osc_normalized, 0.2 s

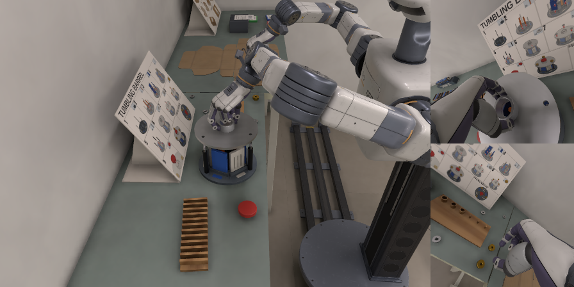R 440 -353 174, 0 0 -100, 100 0 0, 13, tips 15 27 124, 15 66 126, 6 43 74, -10 40 66, -21 40 59. L 533 34 173, 0 0 -100, -89 -46 -1, 43, tips 15 -16 124, 25 -75 125, 7 -74 125, -10 -43 56, -22 -42 51. Base. Camera 455 856 771, 11 -77 -63, -99 -10 -5

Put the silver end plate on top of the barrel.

[0.000, 0.000, 0.000, 0.000, 0.000, 0.000, 0.73, 0.000, 0.000, 0.000, 0.000, 0.000, 0.000, 0.000, 0.000, 0.000, 0.000, 0.000, 0.000, 0.000, 0.000, 0.000, -0.004, -0.007, -0.044, 0.000, 0.000, 0.000, 0.41, 0.000, 0.000, 0.000, 0.000, 0.000, 0.000, 0.000, 0.000, 0.000, 0.000, 0.000, 0.000, 0.000, 0.000, 0.000, 0.000, 0.000, 0.000]
